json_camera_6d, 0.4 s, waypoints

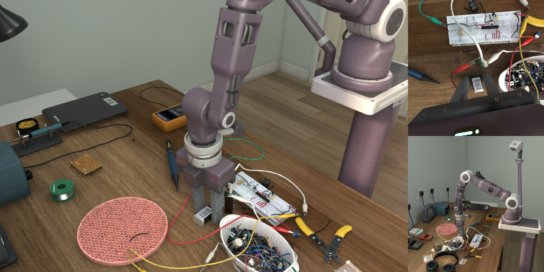R 9 155 781, 5 81 59, 75 36 -56, 38. Camera 563, 1 -85 -53
{"arm": {"position": [0.009, 0.155, 0.781], "rotation": [0.664, -0.466, 0.584, 0.746, 0.359, -0.561], "gripper": 0.038}}

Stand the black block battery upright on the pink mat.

{"arm": {"position": [0.008, 0.147, 0.776], "rotation": [0.671, -0.459, 0.582, 0.740, 0.363, -0.566], "gripper": 0.000}}
